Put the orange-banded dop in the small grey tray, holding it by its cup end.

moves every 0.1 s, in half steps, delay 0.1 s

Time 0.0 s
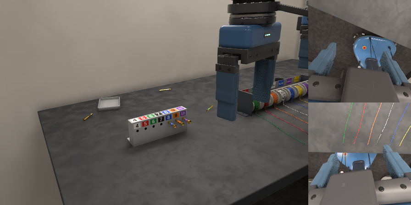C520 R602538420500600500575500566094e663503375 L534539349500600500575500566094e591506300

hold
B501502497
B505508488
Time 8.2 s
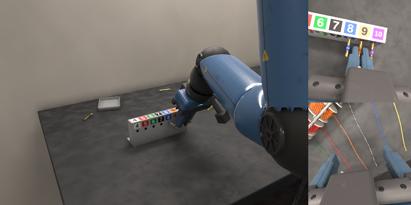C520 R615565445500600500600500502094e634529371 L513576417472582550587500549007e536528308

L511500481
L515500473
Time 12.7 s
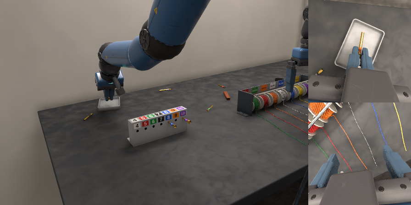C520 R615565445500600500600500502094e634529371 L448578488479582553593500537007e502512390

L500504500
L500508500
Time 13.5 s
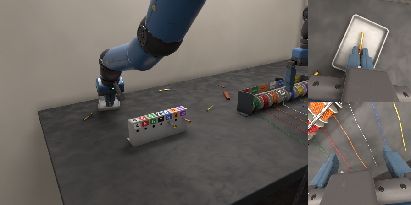C520 R615565445500600500600500502094e634529371 L448583488479582553593500537007e501510392

hold
hold
L500500500
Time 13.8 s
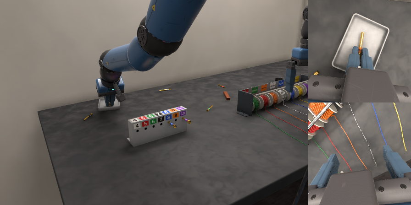C520 R615565445500600500600500502094e634529371 L448583488479582553593500537007e501510392

L500500500499500498515
hold
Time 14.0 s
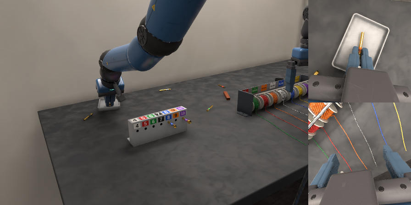C520 R615565445500600500600500502094e634529371 L448584488479582553593500537007e501510392

hold
hold
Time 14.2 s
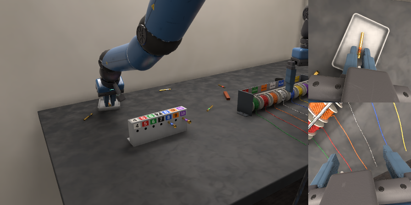C520 R615565445500600500600500502094e634529371 L448584488479582553593500537022e501510392

L500498500
L500488500
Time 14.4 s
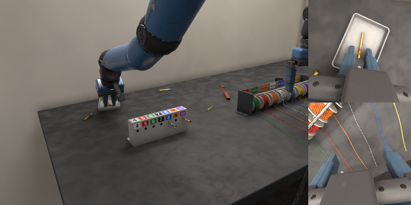C520 R615565445500600500600500502094e634529371 L448584488479582553593500537022e501510392

L500474500500500500505
L503452493
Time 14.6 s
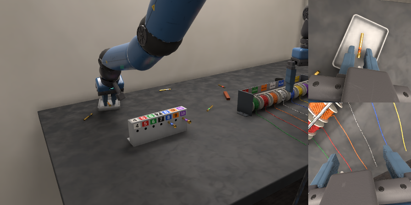C520 R615565445500600500600500502094e634529371 L448581488479582553593500537027e501511391

L505434487500500500517
L510428476
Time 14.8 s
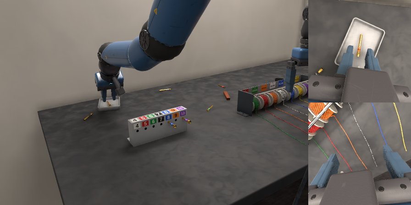C520 R615565445500600500600500502094e634529371 L449574486479582553593500537041e503514388

L513432469500500500508
L511450473
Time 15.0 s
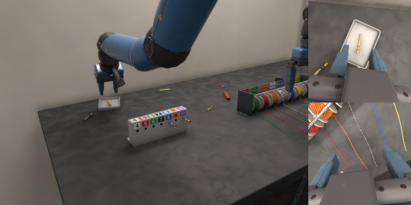C520 R615565445500600500600500502094e634529371 L450566483479582553593500537049e505517384

L506470484
L502488492
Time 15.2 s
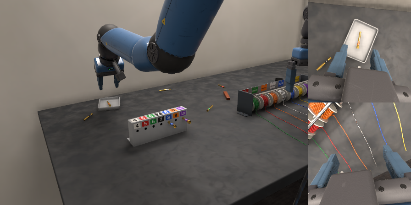C520 R615565445500600500600500502094e634529371 L451563481479582553593500537049e506519383

hold
L500500500
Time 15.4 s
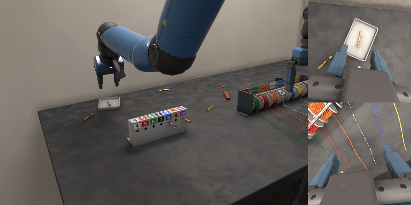C520 R615565445500600500600500502094e634529371 L451562481479582553593500537049e506519382

hold
hold
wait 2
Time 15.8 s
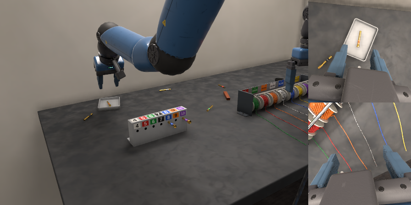C520 R615565445500600500600500502094e634529371 L451562481479582553593500537049e506519382

L501498502
hold
hold
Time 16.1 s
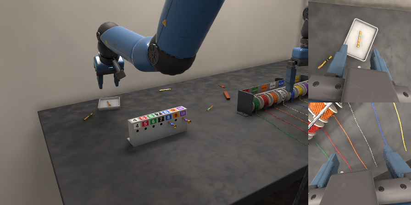C520 R615565445500600500600500502094e634529371 L451562481479582553593500537049e506519383

hold
hold
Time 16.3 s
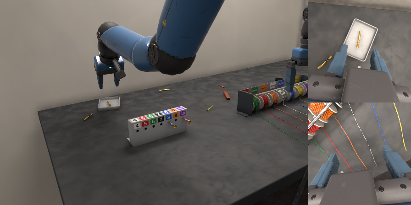C520 R615565445500600500600500502094e634529371 L451562481479582553593500537049e506519383

hold
hold
